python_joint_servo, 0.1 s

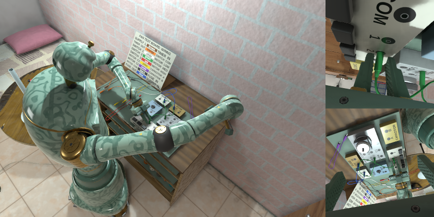R joints 113 17 -108 35 -90 124 39, 594 -182 1178, -18 34 -92, -89 -46 0, 110. L joints 55 54 -91 120 38 -37 41, 400 100 871, 40 -59 -70, 83 56 -1, 19. Torso joints 369. Base. Camera 207 -653 1948, 22 60 -77, 96 -26 7
right.servo_j([1.966, 0.301, -1.893, 0.616, -1.579, 2.169, 0.679])
right.gripper.move(0.110)
left.servo_j([0.960, 0.936, -1.592, 2.097, 0.666, -0.645, 0.714])
left.gripper.move(0.019)
torso.move(0.369)
base.move(0.000, 0.000, 0.000)

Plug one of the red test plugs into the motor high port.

left.servo_j([0.972, 0.949, -1.595, 2.113, 0.684, -0.649, 0.711])
left.gripper.move(0.024)
